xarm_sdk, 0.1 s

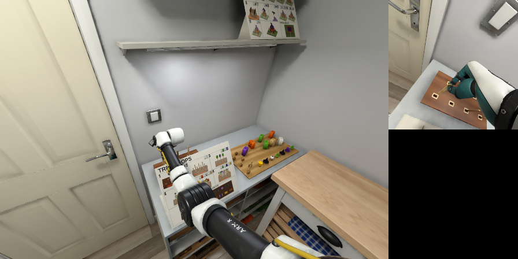R 696 -116 185, -1 15 -99, 100 10 0, 0, tips 16 39 125, 17 52 126, 6 45 62, -10 43 55, -22 41 51. Base. Head -23 33. Camera 75 -38 759, 77 -33 -55, -40 -92 0
arm.set_servo_cartesian([696.0, -116.4, 185.0, 179.9, -8.7, 95.6])
arm.set_gripper_position(0)
arm.move_thumb(15.5, 39.2, 124.5)
arm.move_index(17.3, 52.1, 125.9)
arm.move_middle(6.2, 45.0, 62.4)
arm.move_ring(-10.0, 43.3, 55.5)
arm.move_little(-21.8, 41.5, 51.0)
base.move(0.0, 0.0, 0.0)
head.move(-23.4, 32.9)

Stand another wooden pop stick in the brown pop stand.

arm.set_servo_cartesian([695.0, -114.8, 181.1, 179.9, -8.8, 94.8])
arm.move_thumb(17.9, 50.0, 120.8)
arm.move_index(18.3, 43.2, 123.0)
arm.move_middle(6.1, 45.2, 63.1)
arm.move_ring(-10.2, 43.6, 55.2)
arm.move_little(-21.4, 41.4, 51.0)
base.move(0.0, 0.1, 0.0)
